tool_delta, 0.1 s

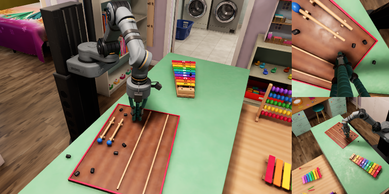R -30 632 728, -5 100 4, -87 -6 49, 16. Base. Camera 665, 1 58 81, 100 -2 0

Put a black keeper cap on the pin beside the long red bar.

R472500482498493489493 B500500500
